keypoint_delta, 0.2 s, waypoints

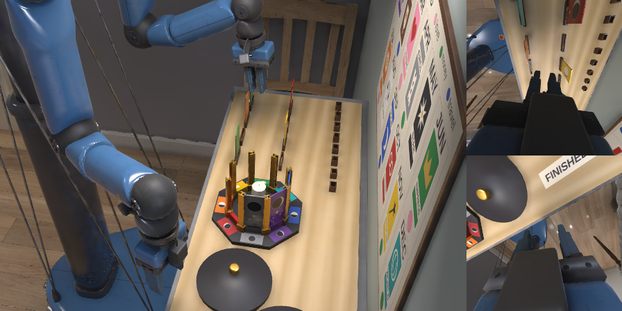R -131 873 586, 0 100 0, -50 0 -87, 54. L 59 822 1119, 13 99 -5, 91 -14 -38, 18. Base. Camera 989, 0 69 72, 100 0 0

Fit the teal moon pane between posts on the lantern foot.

R500500500 L498508554497501513493499502 B500500500
